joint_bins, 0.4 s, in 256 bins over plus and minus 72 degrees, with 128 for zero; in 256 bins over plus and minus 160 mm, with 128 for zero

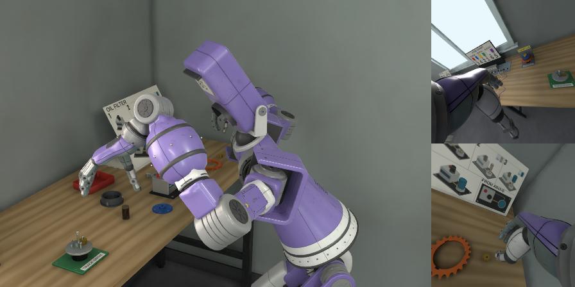R joints 141 129 -86 76 77 -68 -6, 126 -769 138, 1 1 -100, 64 -77 0, 26, tips 15 26 124, 24 67 125, 6 67 125, -10 40 66. L joints 135 67 -55 108 86 -105 38, 463 308 380, 0 0 -100, -100 0 0, 96, tips 15 12 123, 21 -106 124, 4 -106 125, -13 -107 122. Torso joints 360. Base. Camera 297 1460 933, -6 -93 -36, -100 6 1

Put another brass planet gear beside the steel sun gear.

137 128 111 114 131 141 116 68 128 128 128 128 128 128 128 128 128 128 128 128 128 128 128 128 128 128 128 255 128 128 128 128 128 128 128 128 128 128 128 128 128 128 128 128
